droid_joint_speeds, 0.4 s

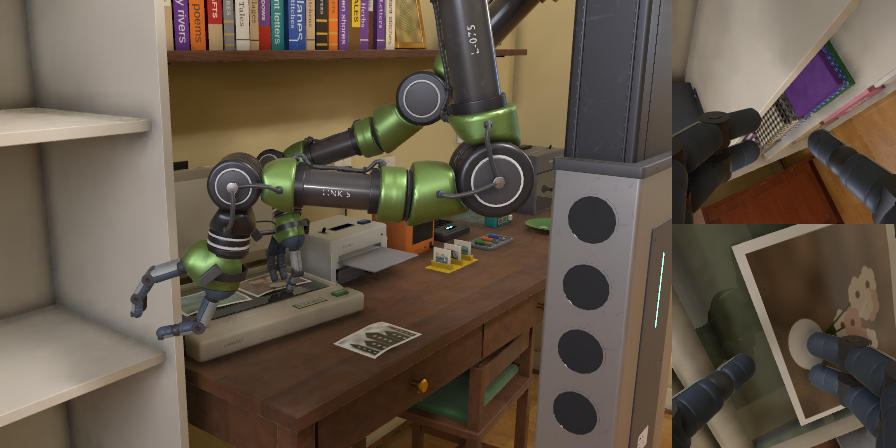R joints -23 34 36 18 -92 39, 566 0 69, 19 -7 -98, 93 -31 20, 34, tips 0 -28 146, 12 23 146, -12 24 147. L joints 40 -20 115 0 -85 0, 370 465 170, 58 50 -64, -49 -42 -77, 31, tips 0 24 146, 12 -23 147, -12 -23 147. Torso joints 759. Camera -445 1027 546, 63 -74 -24, -76 -64 0

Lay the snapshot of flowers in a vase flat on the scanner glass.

[-0.08, -0.20, 0.51, -0.09, -0.14, 0.15, 0.41, 0.000, -0.060, -0.005, 0.000, 0.051, 0.000, 0.000, 0.049, 0.000, 0.00, 0.00, 0.00, 0.00, 0.00, 0.00, 0.76, 0.000, 0.000, 0.000, 0.000, 0.000, 0.000, 0.000, 0.000, 0.000, 0.000]
